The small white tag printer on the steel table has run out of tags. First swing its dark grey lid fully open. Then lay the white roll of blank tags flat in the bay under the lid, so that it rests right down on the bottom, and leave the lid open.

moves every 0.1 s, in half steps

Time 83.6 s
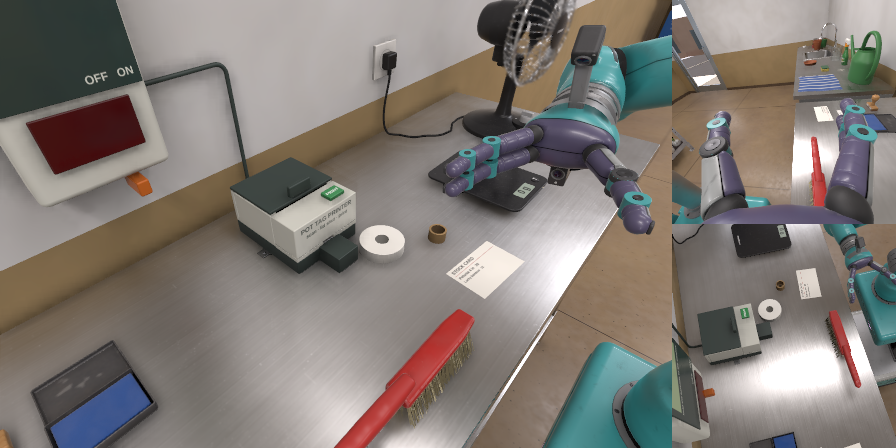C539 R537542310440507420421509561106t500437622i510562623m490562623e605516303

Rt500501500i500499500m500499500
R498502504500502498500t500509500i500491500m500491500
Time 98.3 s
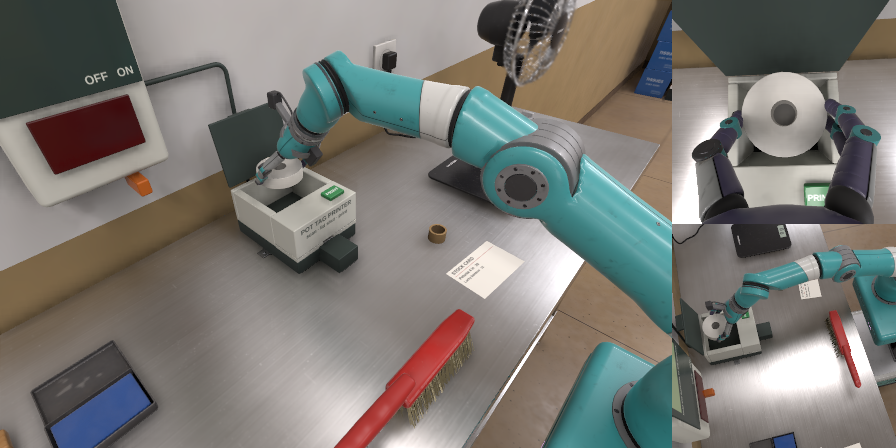C539 R474589402456579543569500572078t500453623i510546623m490545624e552554340

hold
hold
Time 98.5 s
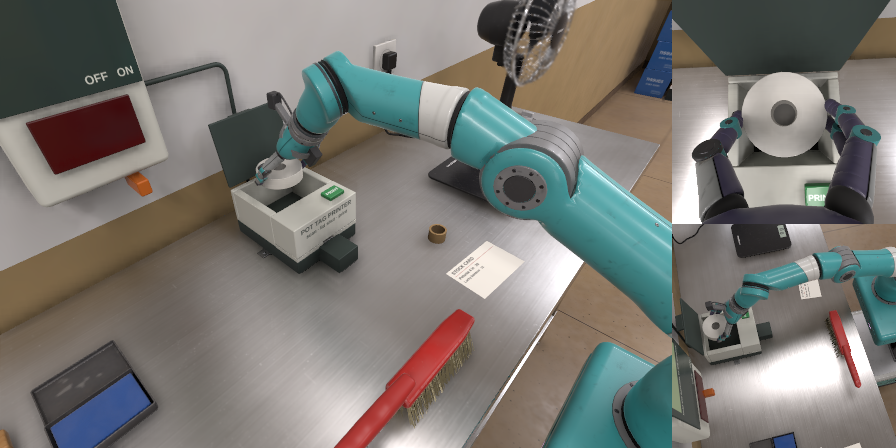C539 R474589402456579543570500572078t500453623i510546623m490545624e552555340

R500508500
R500518500498500498500
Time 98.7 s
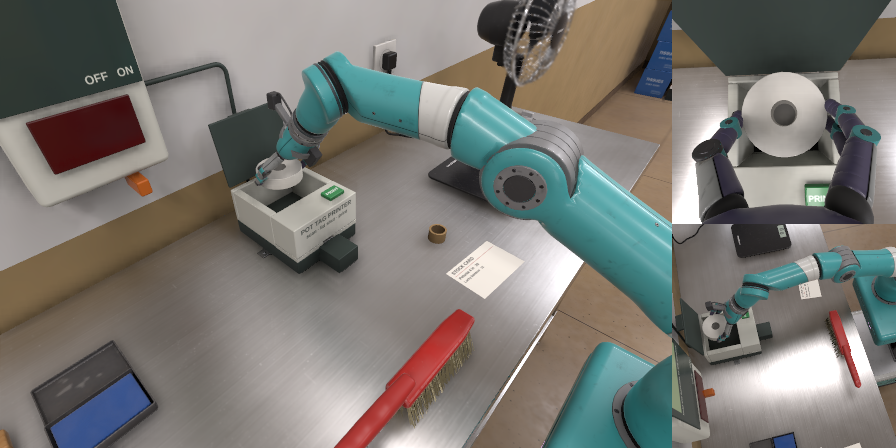C539 R474590402456579543569500572078t500453623i510546623m490545624e552555340

R500536500495500495500
R500554500493500493500
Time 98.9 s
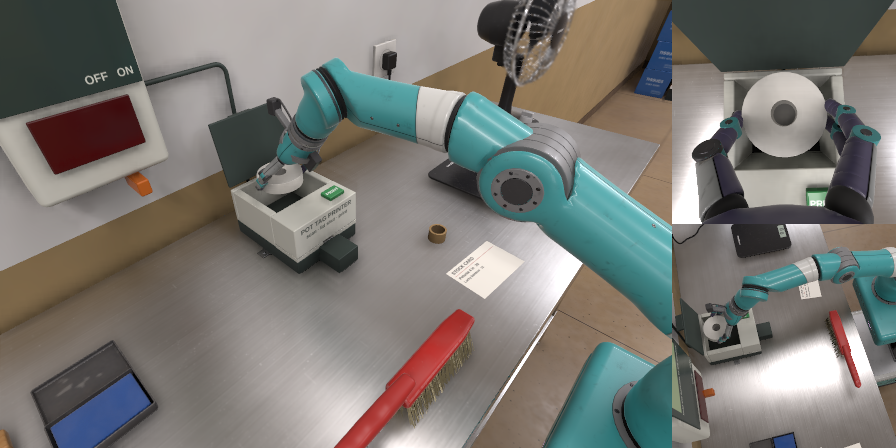C539 R474593402457580541570500572078t500453623i510546623m490545624e551556341

R500562500493500491500
R500562500493500493500
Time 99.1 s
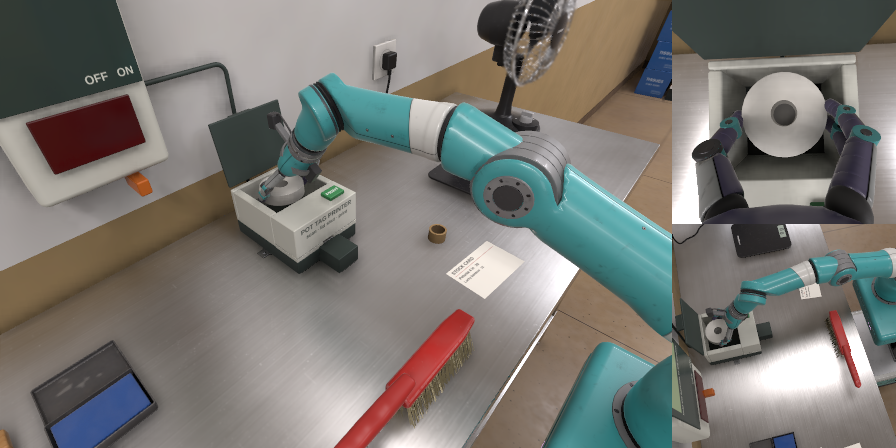C539 R474600402460583539570500572078t500453623i510546623m490545624e550560342

R500552500495500495500
R500540500497500496500
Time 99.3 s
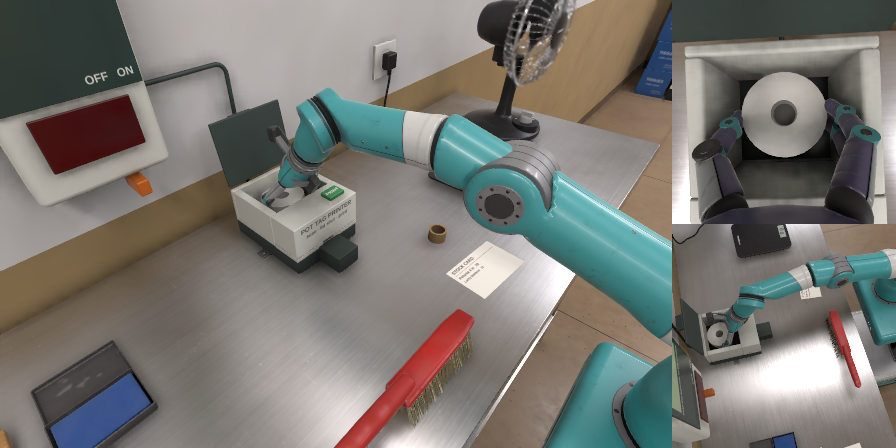C539 R474606402461584537570500572078t500453623i510546623m490545624e549562343

R500528500
R500520500498500498500t500509500i500493500m500495500
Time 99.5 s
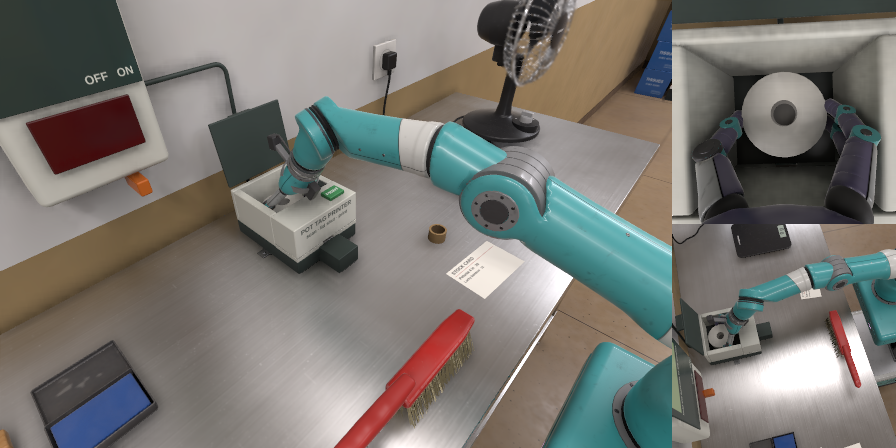C539 R474609402462585537570500572078t500453623i510546623m490545624e548564343

R500510500t500503500i500498500m500498500
R500506500t500499500i500501500m500501500
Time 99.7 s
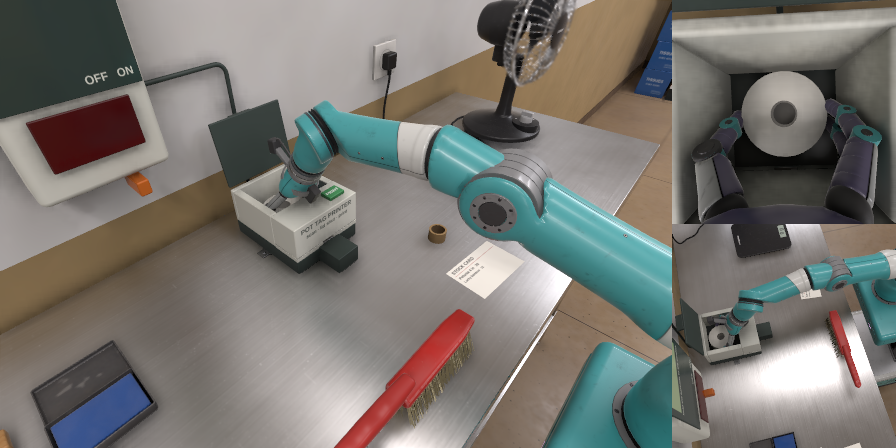C539 R474610402463585536570500572078t500453623i510546623m490546624e548565343

Rt500498500i500502500m500502500
Rt500497500i500503500m500503500
Rt500498500
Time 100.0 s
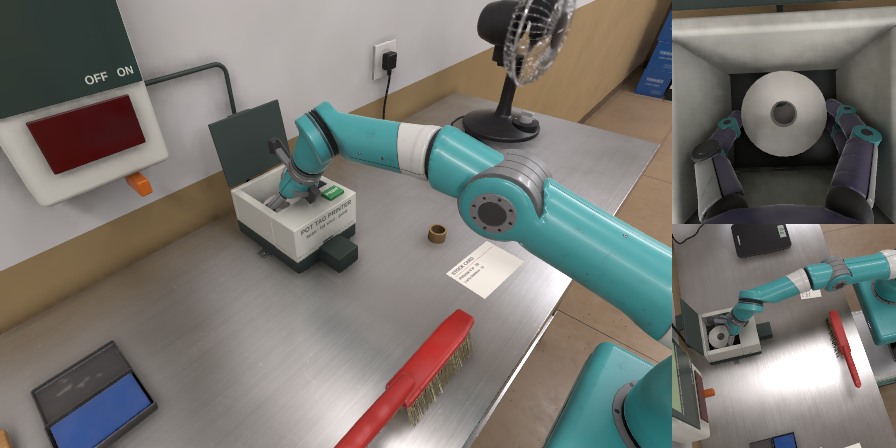C539 R474611402463585536569500572082t500450623i510547623m490547624e548565343

Ri500503500
R502500500m500502500
R500492500i500503500m500503500
